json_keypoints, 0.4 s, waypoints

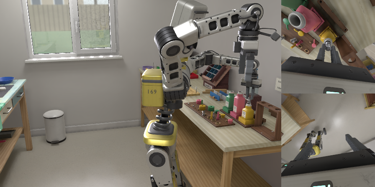R 302 -354 1331, 0 0 -100, 0 -100 0, 110. L 490 359 1032, 0 0 -100, 84 -55 0, 18. Base. Camera 105 -1325 1534, -18 94 -28, 98 18 -1
{"right": {"points": [301.8, -353.8, 1450.7, 301.9, -288.8, 1330.7, 301.7, -418.8, 1330.7]}, "left": {"points": [490.1, 359.3, 1151.9, 506.1, 348.8, 1031.9, 474.1, 369.8, 1031.9]}, "base": [0.0, 0.0, 0.000]}

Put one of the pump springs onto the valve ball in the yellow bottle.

{"right": {"points": [301.8, -353.7, 1450.7, 301.9, -288.7, 1330.7, 301.7, -418.7, 1330.7]}, "left": {"points": [489.6, 359.1, 1128.8, 504.7, 349.2, 1008.9, 474.9, 368.8, 1008.8]}}
